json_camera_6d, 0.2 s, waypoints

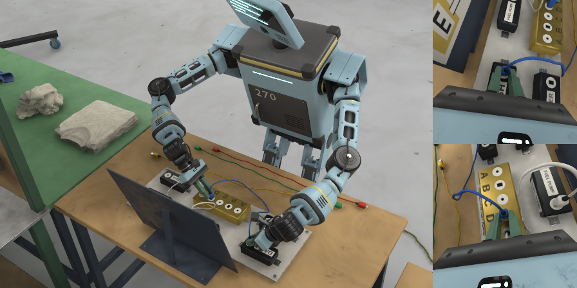R -30 186 1916, 59 80 15, -59 54 -60, 17. L 121 328 1733, -49 35 80, 57 -56 60, 17. Base. Camera 1419, -8 -77 -63
{"right": {"position": [-0.030, 0.186, 1.916], "rotation": [0.558, -0.267, -0.786, -0.586, 0.544, -0.601], "gripper": 0.017}, "left": {"position": [0.121, 0.328, 1.733], "rotation": [-0.654, -0.753, -0.072, 0.574, -0.556, 0.601], "gripper": 0.017}, "base": [0.000, 0.000, 0.000]}

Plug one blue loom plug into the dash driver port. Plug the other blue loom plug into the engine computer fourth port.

{"right": {"position": [-0.030, 0.185, 1.915], "rotation": [0.561, -0.262, -0.785, -0.584, 0.546, -0.600], "gripper": 0.000}, "left": {"position": [0.121, 0.327, 1.732], "rotation": [-0.658, -0.750, -0.069, 0.574, -0.558, 0.599], "gripper": 0.000}, "base": [0.000, 0.000, 0.000]}
